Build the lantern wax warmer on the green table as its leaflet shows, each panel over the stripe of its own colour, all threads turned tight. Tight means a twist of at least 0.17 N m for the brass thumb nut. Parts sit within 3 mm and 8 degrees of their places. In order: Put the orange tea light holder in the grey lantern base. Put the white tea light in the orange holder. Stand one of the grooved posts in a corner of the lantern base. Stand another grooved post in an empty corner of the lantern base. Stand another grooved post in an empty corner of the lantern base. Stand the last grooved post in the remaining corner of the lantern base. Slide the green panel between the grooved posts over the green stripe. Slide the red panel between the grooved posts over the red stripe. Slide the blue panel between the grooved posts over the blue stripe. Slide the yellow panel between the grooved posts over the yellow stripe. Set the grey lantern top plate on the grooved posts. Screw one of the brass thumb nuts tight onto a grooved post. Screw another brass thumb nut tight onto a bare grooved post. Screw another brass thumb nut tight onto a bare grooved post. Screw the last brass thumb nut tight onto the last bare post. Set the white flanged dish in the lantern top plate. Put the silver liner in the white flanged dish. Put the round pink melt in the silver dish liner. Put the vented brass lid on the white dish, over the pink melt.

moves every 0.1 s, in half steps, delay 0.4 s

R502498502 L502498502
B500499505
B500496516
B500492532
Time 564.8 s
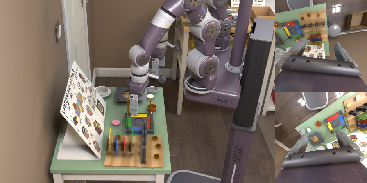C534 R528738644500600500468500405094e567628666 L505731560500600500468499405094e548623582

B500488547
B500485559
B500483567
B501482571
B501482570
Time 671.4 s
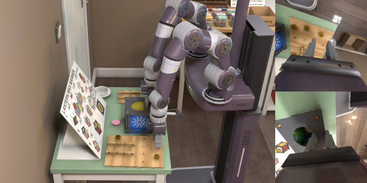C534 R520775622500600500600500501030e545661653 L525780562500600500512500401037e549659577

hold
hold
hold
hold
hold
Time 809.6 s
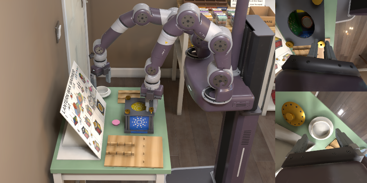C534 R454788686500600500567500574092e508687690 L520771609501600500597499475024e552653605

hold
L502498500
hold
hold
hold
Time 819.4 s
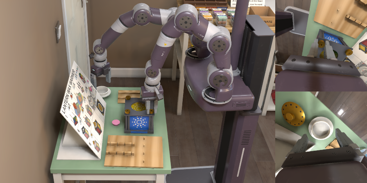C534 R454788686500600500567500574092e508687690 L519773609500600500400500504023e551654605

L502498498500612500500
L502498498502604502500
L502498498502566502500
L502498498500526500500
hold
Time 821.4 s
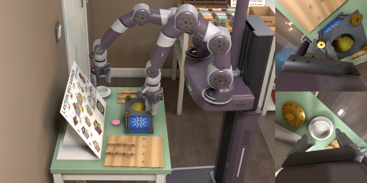C534 R454788686500600500567500574092e508687690 L519773609500600500428500570032e551654605

L502498500498394500500
L502498500498394500500
L502498500500394500500
L502498500500394500500
L502500500500394500500
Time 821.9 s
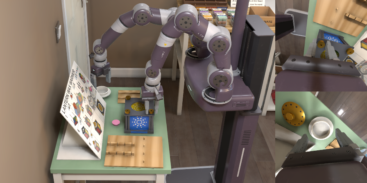C534 R454788686500600500567500574092e508687690 L519773609500600500402500480032e551654605

L502500500500396500500
L502498500500394500500
L502498500500394500500
L502498500500394500500
L502498498500394500500
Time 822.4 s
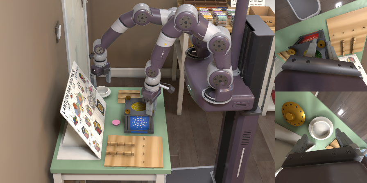C534 R454788686500600500567500574092e508687690 L519774609500600500472500404032e551654605

L502498498500394500500
L502498500498394500500
L502500500498394500500
L502500500500396502500
L502498500500394502500
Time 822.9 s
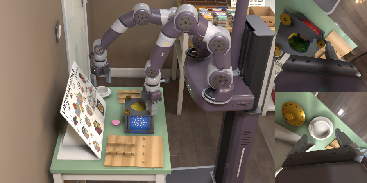C534 R454788686500600500567500574092e508687690 L519773609500600500556500417032e551654605

L502498500500394500500
L502498500500394500500
L502498500498394500500
L502498500498402500500
L502498500500438500500
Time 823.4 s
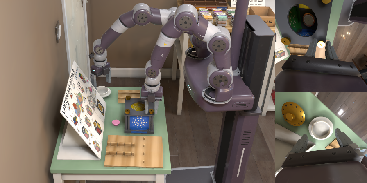C534 R454788686500600500567500574092e508687690 L519773609500600500599500511032e551654605

hold
hold
L502500500500500500486
hold
hold
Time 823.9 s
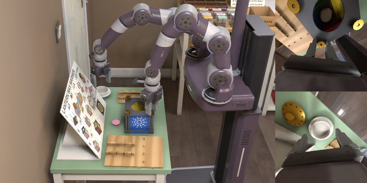C534 R454788686500600500567500574092e508687690 L519773609500600500564500577032e551654605

hold
L502498500500508502493
L502498500500544502504
L502498500500584500500
L502498500500602500500
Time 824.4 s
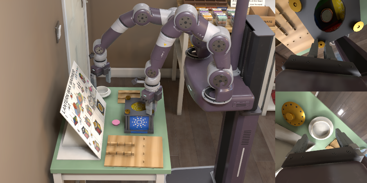C534 R454788686500600500567500574092e508687690 L519773609500600500564500577023e550654605

L502498500500606500500
L502498500500606500500
L502498500500606500500
L502498500500606500500
L502498500502606500500
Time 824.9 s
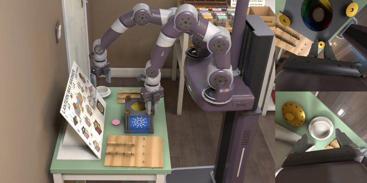C534 R454788686500600500567500574092e508687690 L519773609500600500596500527022e551654605

L502498500502606498500
L502498500500606500500
L502498500500604500500
L502500500500604500500
L502498500500606500500
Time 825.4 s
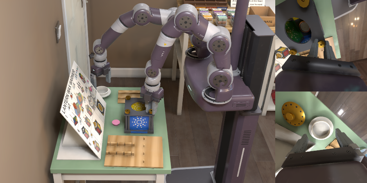C534 R454788686500600500567500574092e508687690 L519773609500600500575500434023e550654605

L502498498500606500500
L502498498502606500500
L502498498502606500500
L502500498500606500500
L502500498500606500500
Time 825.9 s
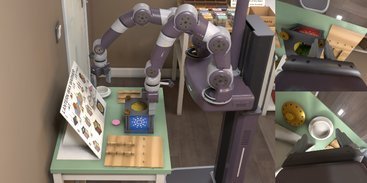C534 R454788686500600500567500574092e508687690 L519774609500600500498500400022e550654605

L502500498500606500500
L502498498500606500500
L502500498500606500500
L502500498500606500500
L502500498500604500500
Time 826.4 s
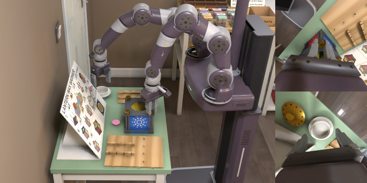C534 R454788687500600500567500574092e508687690 L519774609500600500411500455022e550654605

L502500498500604500500
L502500498500606500500
L502500498500606500500
L502500498500606500500
L502500498502600500500
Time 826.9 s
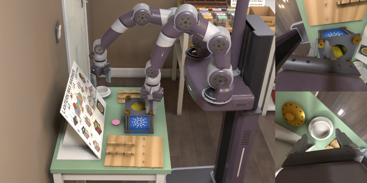C534 R454788686500600500567500574092e508687690 L519774609500600500413500549022e550654605

L502500498502564500500
hold
hold
L502498498500500500500
hold
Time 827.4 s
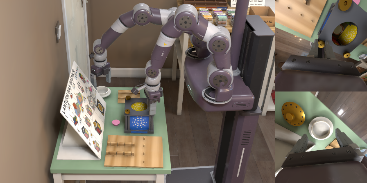C534 R454788686500600500567500574092e508687690 L519774609500600500487500599023e550654605

hold
L502498498500498500510
hold
hold
L502500500
L502500502500492500500
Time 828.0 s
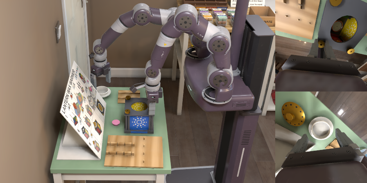C534 R454788687500600500567500574092e508687690 L519774609500600500491500600031e550654605

L502498500500456500500
L502498500500418500500
L502498500500398500500
L502500500498394500500
L502498500498394500500
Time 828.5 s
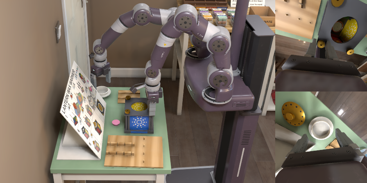C534 R454788686500600500567500574092e508687690 L519774609500600500485500599032e550654605

L502498500500394500500
L502498500500394500500
L502500498500396500500
L502500500498394500500
L504498500498394500500
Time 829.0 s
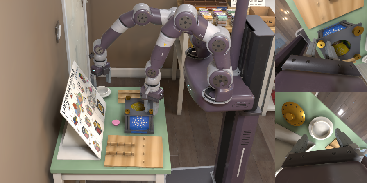C534 R454788686500600500567500574092e508687690 L519774609500600500407500537032e550654605

L502498500500394500500
L502498500500394500500
L502498500500394500500
L502498500500394500500
L502500498500394500500
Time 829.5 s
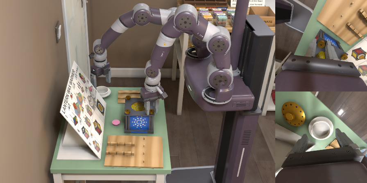C534 R454788686500600500567500574092e508687690 L519774609500600500418500443032e550654605

L502500500500394500500
L502498500500396500500
L502498500498396500500
L502498500498394500500
L502498500500394500500
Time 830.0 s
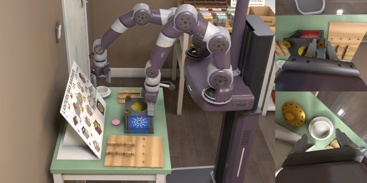C534 R454788686500600500567500574092e508687690 L519774609500600500501500400032e550654605

L502498500500396500500
L502500500500394500500
L502500500500394502500
L502498498498394502500
L504498500498396500500
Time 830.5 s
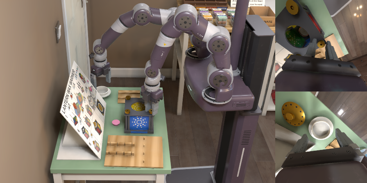C534 R454788686500600500567500574092e508687690 L519774609500600500584500445032e550654605

L502498500500396500500
L502500500500394500500
L502498500500400500500
L502498500500438500500
hold
